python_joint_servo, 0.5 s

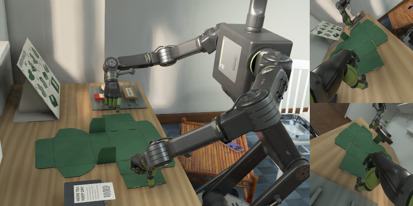R joints 47 42 -46 66 102 -79 -83, 503 -244 24, 0 13 -99, 0 99 13, 28, tips 16 17 107, 16 77 107, 6 44 75, -10 40 66, -21 39 60. L joints 88 55 -124 80 -27 45 83, 467 265 25, 1 -12 -99, -13 98 -12, 29, tips 16 -16 107, 16 -77 108, 6 -44 74, -10 -40 66, -22 -39 60. Torso joints 393. Base. Camera 699 1161 739, -24 -87 -42, -97 23 7
right.servo_j([0.812, 0.733, -0.811, 1.154, 1.775, -1.375, -1.450])
right.gripper.move(0.028)
right.move_thumb(0.016, 0.017, 0.107)
right.move_index(0.016, 0.077, 0.107)
right.move_middle(0.006, 0.044, 0.075)
right.move_ring(-0.010, 0.040, 0.066)
right.move_little(-0.021, 0.039, 0.060)
left.servo_j([1.540, 0.962, -2.164, 1.396, -0.475, 0.789, 1.441])
left.gripper.move(0.029)
left.move_thumb(0.016, -0.016, 0.107)
left.move_index(0.016, -0.077, 0.108)
left.move_middle(0.006, -0.044, 0.074)
left.move_ring(-0.010, -0.040, 0.066)
left.move_little(-0.022, -0.039, 0.060)
torso.move(0.393)
base.move(0.000, 0.000, 0.000)

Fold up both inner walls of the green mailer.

right.servo_j([0.785, 0.692, -0.816, 1.093, 1.756, -1.345, -1.503])
right.gripper.move(0.029)
right.move_thumb(0.017, 0.017, 0.106)
right.move_index(0.016, 0.077, 0.108)
right.move_ring(-0.010, 0.040, 0.067)
left.servo_j([1.455, 0.929, -2.135, 1.340, -0.448, 0.770, 1.381])
left.move_ring(-0.010, -0.040, 0.065)
left.move_little(-0.021, -0.039, 0.059)
